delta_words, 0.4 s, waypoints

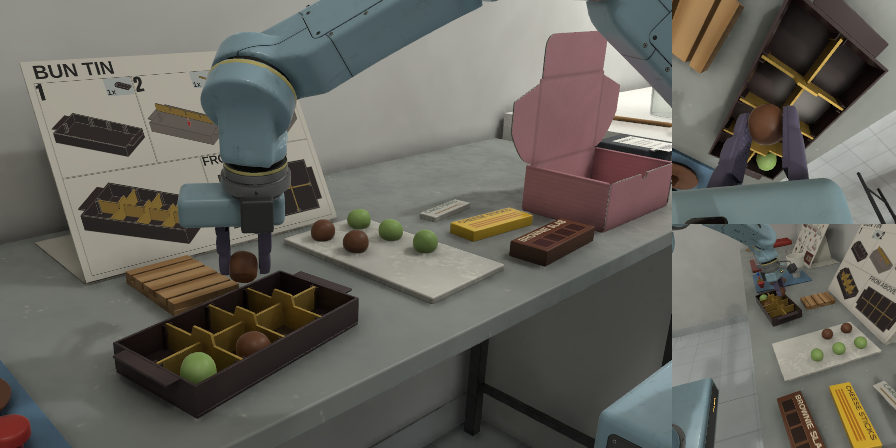R -79 283 688, -1 98 18, 99 -1 11, 29. Camera 369, 0 33 94, 100 -2 0

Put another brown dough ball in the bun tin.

R left 36 down 9 near 36 tipnear 9 tipright 1 close 1
